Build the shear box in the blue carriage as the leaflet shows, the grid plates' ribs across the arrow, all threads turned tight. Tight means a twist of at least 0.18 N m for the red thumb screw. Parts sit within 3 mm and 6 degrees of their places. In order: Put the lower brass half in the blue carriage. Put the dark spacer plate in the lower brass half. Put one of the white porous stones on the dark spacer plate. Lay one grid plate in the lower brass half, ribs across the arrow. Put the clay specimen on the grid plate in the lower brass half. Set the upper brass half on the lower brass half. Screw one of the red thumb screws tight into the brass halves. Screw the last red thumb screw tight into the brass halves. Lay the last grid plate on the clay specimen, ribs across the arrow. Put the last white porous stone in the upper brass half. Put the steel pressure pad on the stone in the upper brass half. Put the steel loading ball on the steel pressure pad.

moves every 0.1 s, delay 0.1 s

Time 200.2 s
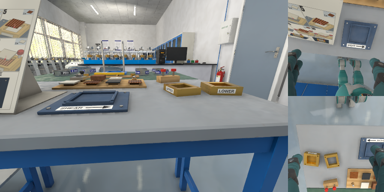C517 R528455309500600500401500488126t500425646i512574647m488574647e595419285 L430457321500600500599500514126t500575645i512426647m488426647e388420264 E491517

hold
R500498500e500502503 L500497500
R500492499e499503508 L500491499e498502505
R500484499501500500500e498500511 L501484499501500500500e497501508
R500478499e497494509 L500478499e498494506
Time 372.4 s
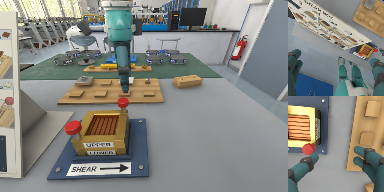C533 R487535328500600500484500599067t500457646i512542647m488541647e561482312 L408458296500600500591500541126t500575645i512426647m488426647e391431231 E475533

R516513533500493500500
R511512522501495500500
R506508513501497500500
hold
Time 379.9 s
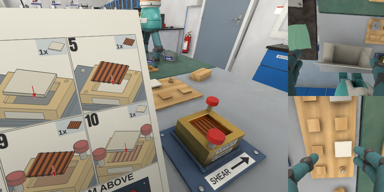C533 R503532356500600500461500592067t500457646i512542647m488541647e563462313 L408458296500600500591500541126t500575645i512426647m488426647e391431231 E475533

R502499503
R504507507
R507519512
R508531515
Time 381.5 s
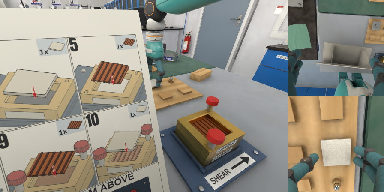C533 R508558364500600500461500592067t500457646i512542647m488541647e557478312 L408458296500600500591500541126t500575645i512426647m488426647e391432231 E475533

R500503501
hold
hold
Rt500504500i500496500m500496500
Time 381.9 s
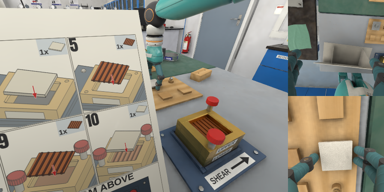C533 R508559365500600500461500592067t500457646i512542647m488541647e556479312 L408458296500600500591500541126t500575645i512426647m488426647e391431231 E475533

Rt500505500i500495500m500495500
Rt500505500i500495500m500495500
Rt500505500i500495500m500495500
Rt500501500i500499500m500499500
Rt500505499i500496499m500496499
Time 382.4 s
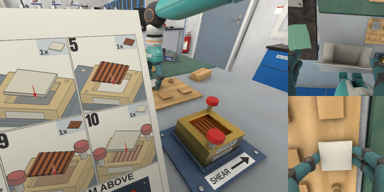C533 R508559365500600500461500592058t500462646i512537647m488537647e556478312 L408458296500600500591500541126t500575645i512426647m488426647e391431231 E475533

Rt500509498i500494499m500494499
Rt500511498i500493499m500492499
Rt500511498i500492499m500492499
Rm500491499
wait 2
R501495498
R502489495500499500500e508489502
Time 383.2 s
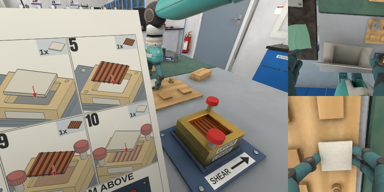C533 R508559365500600500461500592055t500464645i512536646m488536646e556478312 L408458296500600500591500541126t500575645i512426647m488426647e391431231 E475533

R505478489500497500500e519481502
R508469480500496500500e528476501
R511463472500494500500e536473499
R513462466499493500500e537472496
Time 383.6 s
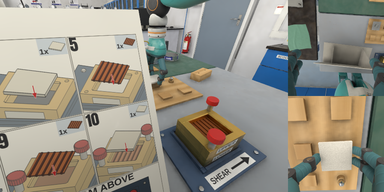C533 R510550359500600500457500590055t500464645i512536646m488536646e564471312 L407458296500600500591500541126t500575645i512426647m488426647e391431231 E475533

R516469460499493500500
R517476456500493500500
R519488451499492500500
R520496448499492500500
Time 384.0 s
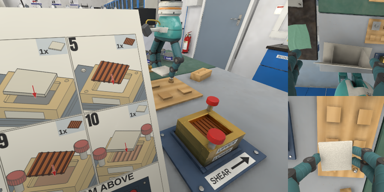C533 R516536343500600501448499585055t500464645i512536646m488536646e581461309 L408458296500600500591500541126t500575645i512426647m488426647e391431231 E475533

R520500447499493500500
R520500447499493499500e526490487
R520500447499492499500e523490487
R519500447499492500500e522493487
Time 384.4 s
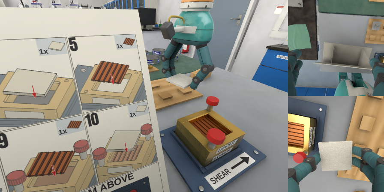C533 R525535317500600501437499578055t500464645i512536646m488536646e597456302 L408458296500600500591500541126t500575645i512426647m488426647e392431231 E475533

R519503450499493500500e518496489
R516503458499494500500
R511503471499496500500
R506503484
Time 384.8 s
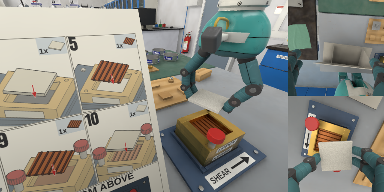C533 R531535299500600500430499572055t500464645i512536646m488536646e602454298 L407458296500600500591500541126t500575645i512426647m488426647e391431231 E475533

R502503493
hold
hold
hold
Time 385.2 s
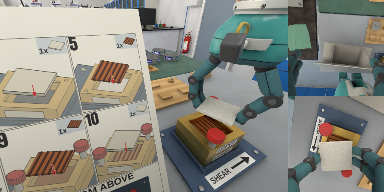C533 R532536294500600500429500571055t500464645i512536646m488536646e604455298 L407458296500600500591500541126t500575645i512426647m488426647e391431231 E475533

R500500501500499500500
R499502502
R498507502
R498512502500500499500
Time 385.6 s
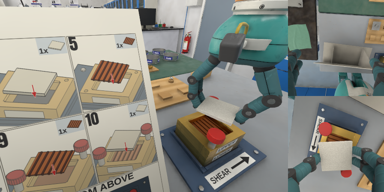C533 R532537294500600500429500570055t500464645i512536646m488536646e603455298 L408458296500600500591500541126t500575645i512426647m488426647e391431231 E475533

R499516501500501499500
R500517500501504500500
R500511500501510501500
R500505500500515501500
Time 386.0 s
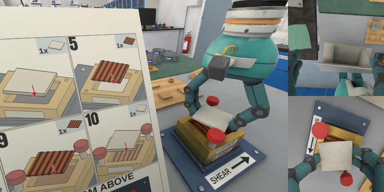C533 R532543295500600500431500572055t500464645i512536646m488536646e602459300 L408458296500600500591500541126t500575645i512426647m488426647e391431231 E475533

R500501501500518500500
R500500500500518500500
R500500500500515500500
R500500500500511500500
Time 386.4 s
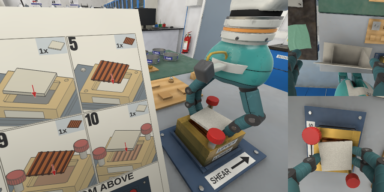C533 R532544295500600500450500587055t500464645i512536646m488536646e602460300 L408458296500600500591500541126t500575645i512426647m488426647e391431231 E475533

R500500500500506500500
hold
hold
hold
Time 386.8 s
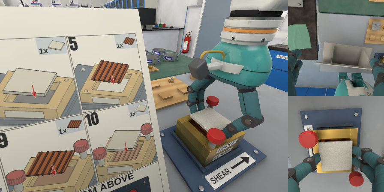C533 R532544295500600500460500592055t500464645i512536646m488536646e602460300 L408458296500600500591500541126t500575645i512426647m488426647e391431231 E475533

R500500499
R501500499500501500500
R501501499
R500502499
R500503499
